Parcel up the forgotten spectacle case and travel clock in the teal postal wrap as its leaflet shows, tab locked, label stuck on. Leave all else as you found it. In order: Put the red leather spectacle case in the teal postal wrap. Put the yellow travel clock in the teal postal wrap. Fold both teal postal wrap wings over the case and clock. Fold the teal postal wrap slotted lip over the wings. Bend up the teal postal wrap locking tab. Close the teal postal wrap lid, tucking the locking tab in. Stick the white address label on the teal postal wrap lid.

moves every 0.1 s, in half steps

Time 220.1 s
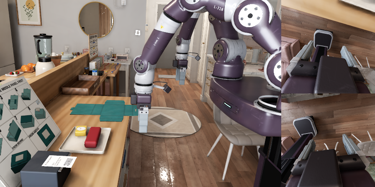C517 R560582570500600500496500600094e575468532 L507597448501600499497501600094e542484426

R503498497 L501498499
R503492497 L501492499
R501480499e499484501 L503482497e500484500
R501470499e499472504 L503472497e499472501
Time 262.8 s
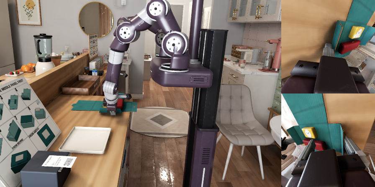C517 R459620616500587451500549587094e481505632 L469627555500582557500443582000e490514514

R501494484517500499500 L502486510486498501500
R503490481521500501500 L502480510480500501500
R503490479521500501500 L502480513477500501500
R503486476517500499500 L501478517477500501500
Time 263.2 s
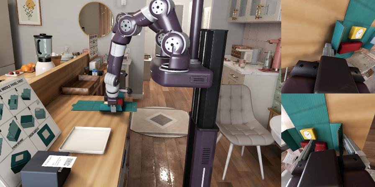C517 R459619613500594467500533594094e479499625 L470623556500590543499457590000e491507520

R503482473508500500500 L500478524479500499500
R503482473 L500478527483500498500
R502484474499500499500 L500482524487500499500
R503488481 L501490514493500502500
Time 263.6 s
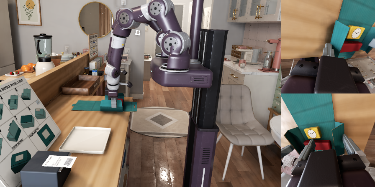C517 R459615609500596471500529596094e479494619 L470619561501595531499469595000e490499529

hold
hold
L500500500
hold
R501500496
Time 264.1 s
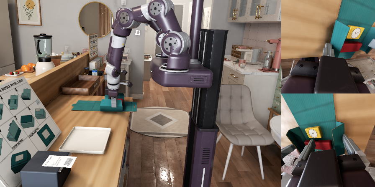C517 R459615609500595470499530595094e479494618 L470619561500595531499469595000e490499530

R501496484 L501496514
R502492469 L501492528
R503494462500500500500 L500492530497500500500
R503500462503500500500 L500496524494500500500
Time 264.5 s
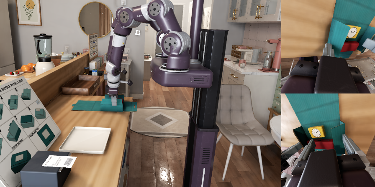C517 R459613604500596471500529596094e479492615 L470618566500596530499470595000e490497534

R501504463506500500500 L501498520492502500500
R503506464506498500500 L502496518492500500500
R502500480503498500500 L501492514
R501490499500500500500 L502486510
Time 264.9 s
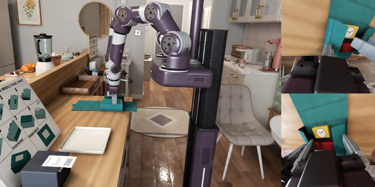C517 R459614598500597476500524597094e478491608 L469617569500597524499476597000e489496540

R501486501 L502484513500500500500
R502490491 L502486518
R502496489 L503492514
hold
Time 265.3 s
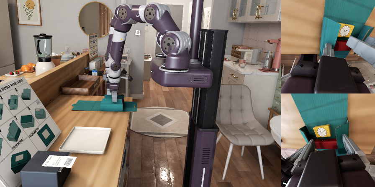C517 R459612598500597476500524597094e478489608 L470615573500597524499476597000e489494542

hold
hold
hold
R502498491 L499500504510500501500
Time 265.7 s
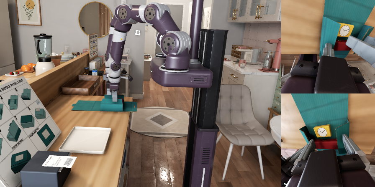C517 R459612598500597475500525597094e478490608 L470615573500597525499475597000e489494542

R502500486501498501500 L500502511520500502500
R503500481 L505504513527500500500
R503500479503498500500 L505504513533500500500
R503504481507498501500 L503502511535500500500
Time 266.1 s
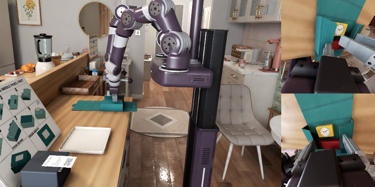C517 R459613594500598478498522597094e478489605 L470615576500589545499455589000e493500534

R502510489513498501500 L503504508535500500500
R501514490516498501500 L502504507534500501500
R500516489518500501500 L502504504531500502500
R501518490518500501500 L501502501524500500500
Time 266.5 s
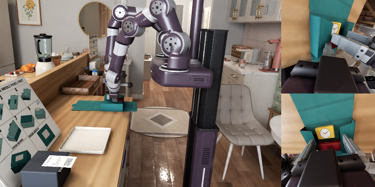C517 R459616592500600491498509600094e475490598 L469616578499576565500435576000e495508526

R503518494517500499500 L503502500514500499500
R501520496514500499500 L503502497506500500500
R503522497510500501500 L504500496
R503516497 L505484483
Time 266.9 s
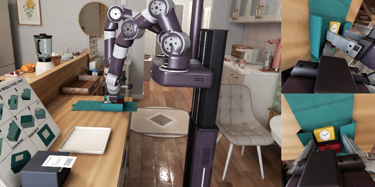C517 R459619591499600501498499600094e469493592 L470616577499573568500432573000e494510524

R503512497501500499500 L513470468499500499500
L536474457494500500500e513456482
L565488453490500499500
L586510460
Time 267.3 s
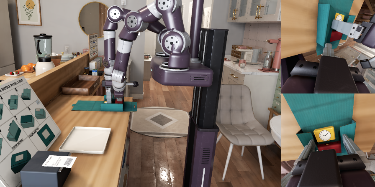C517 R459619591499600501498499600094e468493591 L479612568499576565499435576000e498502521

R503510500499500499500 L598530470
L595542479
L587550485
L563552493
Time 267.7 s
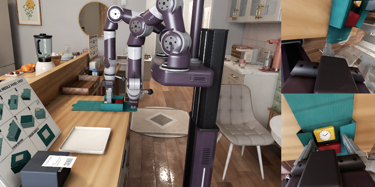C517 R459619591499600501498499600094e468493591 L499622564499576565499435576000e503507523

L535548500
L516528501
L506508500
hold
hold
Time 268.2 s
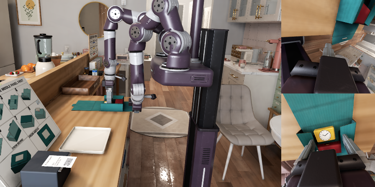C517 R459619591499600501498499600094e468493591 L502627564499576565499435576000e503514526

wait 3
L499498501
hold
L500500500
hold
hold
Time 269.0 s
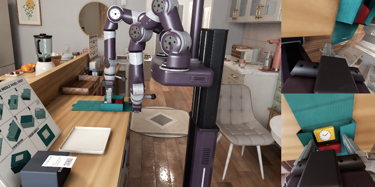C517 R459619591499600501498499600094e468493591 L501627565499576565499435576000e503514526

R503512500 L503518511e495516520
R503514500e497512500 L504536522499498501500e494536536
L503540530
Re494514500 L501534531e497534536
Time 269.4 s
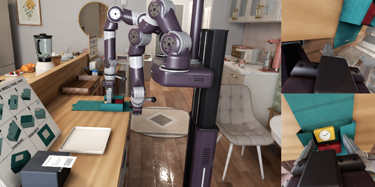C517 R459619591499600501498499600094e468493591 L502633569498577564499436577000e502520531

L501520525
L499504518
R501514499 L496482507
L493462499
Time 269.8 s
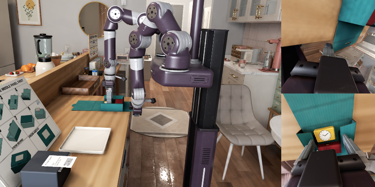C517 R459619591499600501498499600094e468493591 L502635573498577564499436577000e503521535

L487452496
L481450497
L476450500
L470450503
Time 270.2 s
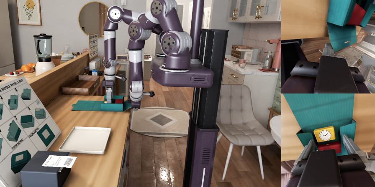C517 R459619591499600501498499600094e468493591 L499625571499577564499436577000e501511533

L466454507
L464456513503500500500
L461460519
L460464520504500501500
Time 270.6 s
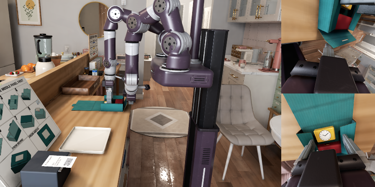C517 R459619591499600501498499600094e468493591 L492616573499577564498436577000e499503530

L461472516504500501500
L464482510507500501500
L469494507510500501500
L476502502510500501500
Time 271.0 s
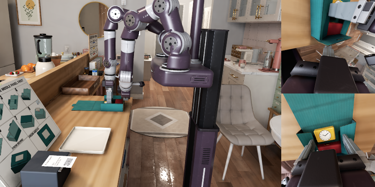C517 R459619591499600501498499600094e468493591 L485612576499573568499432573000e496502529

L482510499507500501500
L482516499
L484524499
L489530500
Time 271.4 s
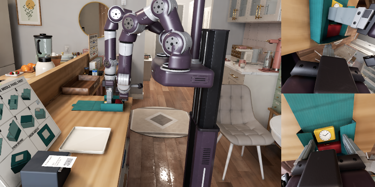C517 R459619591498600501498499600094e468493591 L483613575499570572500428570000e494505527

L492528500
hold
hold
hold
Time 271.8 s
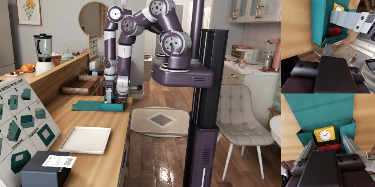C517 R459619591499600501498499600094e468493591 L482615576498570571500429570000e493507527

hold
hold
hold
hold
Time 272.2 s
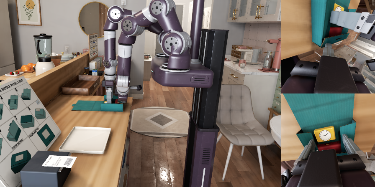C517 R459619591499600501498499600094e468493591 L482615576498570571500429570000e493507528

hold
hold
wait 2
R500494500
R499474499
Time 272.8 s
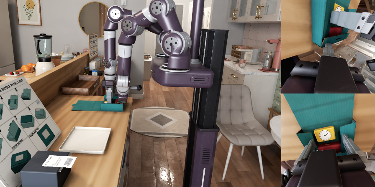C517 R459619591499600501498499600094e468492591 L482615576498570571500429570000e493507528

R494462495499496499500
R486460495499490499500
R480464495500482497500
R469476493503464497500
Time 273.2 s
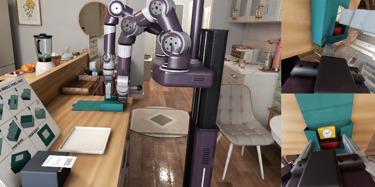C517 R457611590499600499490501600094e470485591 L482615576498570571500429570000e493507528

R458490489503448497500
R454498485500442497500
R451500485497440497500
R451500485497440497500
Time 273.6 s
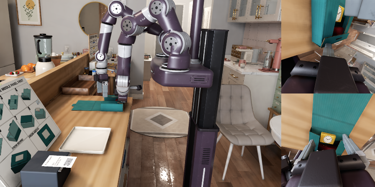C517 R447610587502600500450501587094e469487589 L482615576498570571500429570000e493507528

R453500484497440500500
R453500484497440500500
R451500485499440499500
R451502485499440499500
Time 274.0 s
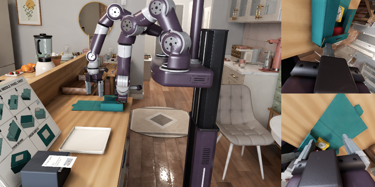C517 R436610583504600499417504555094e467491587 L482615576498570571500429570000e493507528

R454502485497440500500
R456502486497440500500
R457506488499444499500
R453524489500454500500
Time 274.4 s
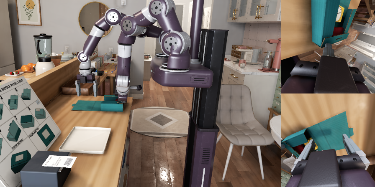C517 R426610580506600500401506513094e465498585 L482615576498570571500429570000e493507528

R449540491499468501500
R456546495499484501500
R469546498
R484530499
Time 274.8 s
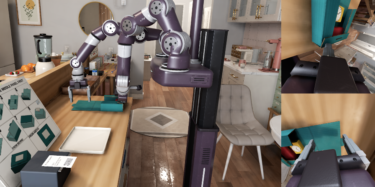C517 R417620579506600501400506497094e462513584 L482615576498570571500429570000e493507528

hold
R500500500
hold
hold
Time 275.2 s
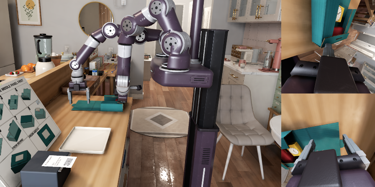C517 R416621578505600501400505498094e462515584 L482615576498570571500429570000e493507528

hold
R500500500
R499500501
hold
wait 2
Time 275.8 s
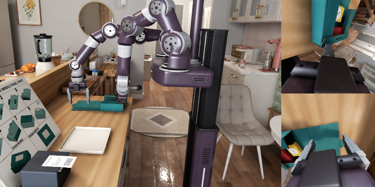C517 R416621579505600501400505498094e461515585 L482615576498570571500429570000e493507528

R503516500
R504530498
R503530500
R503522500
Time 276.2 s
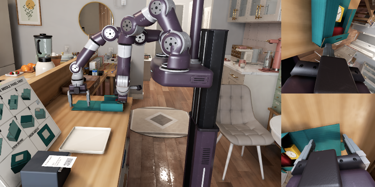C517 R416626578505600501400505498094e461519584 L482615576498570571500429570000e493507528

R503518500
R501514501
R501510501
hold
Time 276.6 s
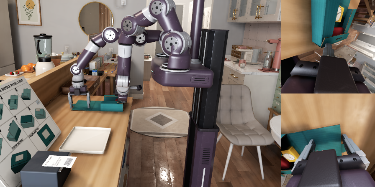C517 R416628578504600500400504498093e461521584 L482615576498570571500429570000e493507528

R501508501500498497500
hold
hold
R510506501
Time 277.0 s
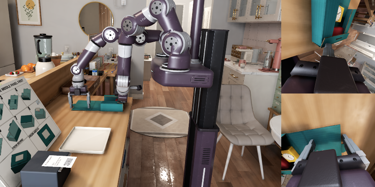C517 R416628579504600500400504497093e461521584 L482615576498570571500429570000e493507528

R518502501
R524492500
R523480502
R524466500
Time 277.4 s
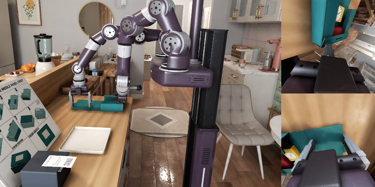C517 R418626579503600500400503497094e461516584 L482615576498570571500429570000e493507528

R527458500
R531456502 L504510498
R534456501
R538458500
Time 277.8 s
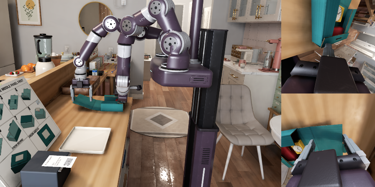C517 R420616579502600500400502497094e463504584 L482615576499570571500429570000e493507528

R540462501
R538468500
R530478500
R499500501500500494500
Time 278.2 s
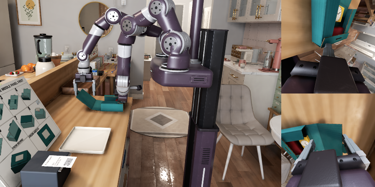C517 R425608579502600500400502497094e466496584 L482615576498570571500429570000e493507528

R463520504500500497486
R443534524500500503500
R439538542500500506500
R453532551500500506500
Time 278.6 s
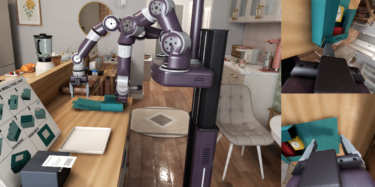C517 R415614583502600500400502497080e462507588 L482615576498570571500429570000e493507528

R467522548
R484510529
hold
hold
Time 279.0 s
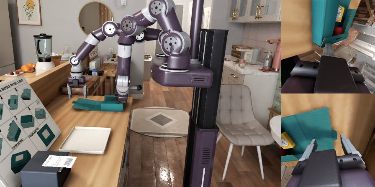C517 R410617590500600500400500497080e461513592 L482615576498570571500429570000e493507528

hold
R500500500
R500502500
R500518500
